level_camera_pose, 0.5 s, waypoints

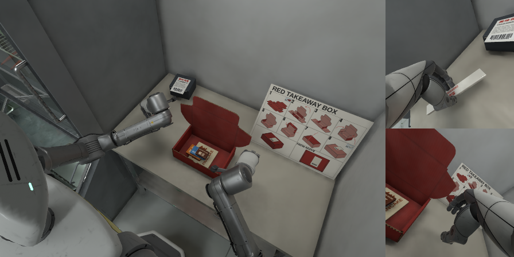R 186 874 423, 9 98 15, 52 -18 83, 57, tips 13 14 134, 25 87 136, 7 87 135, -11 87 131. L -219 953 754, -1 100 1, 65 1 -76, 21, tips 15 -31 134, 25 -68 135, 7 -69 135, -11 -66 131. Base. Camera 1827, -2 82 58, 100 2 0
R546718356509598515552482583057t500500500i500500500m500500500r500500500 L445738439499600501565501424021t500500500i500500500m500500500r500500500 B500500500

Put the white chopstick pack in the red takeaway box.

Rt500499500i500501500m500499500 L455731423500600500532500405007t501488497i499507498m499505498r499499500
